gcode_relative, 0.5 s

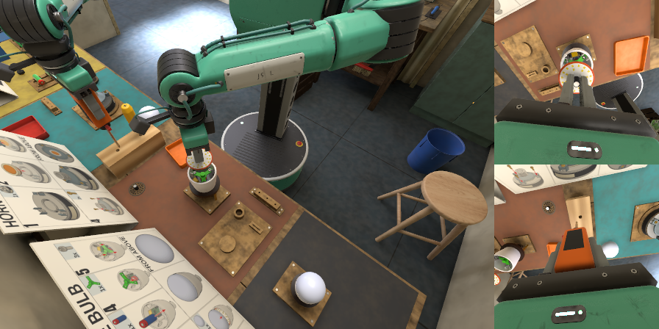R 718 -242 241, -1 1 -100, -25 -97 0, 42. L 701 45 205, 1 0 -100, -72 -70 -1, 11. Base. Camera 958 278 657, -52 -21 -83, -43 90 3

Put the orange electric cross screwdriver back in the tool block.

T1 G91 G1 X3.8 Y-13.6 Z-52.2 A0.0 B-0.6 C0.0 S32.0
T2 G91 G1 X1.4 Y-0.8 Z-48.2 A0.0 B0.1 C-0.8 S0.0
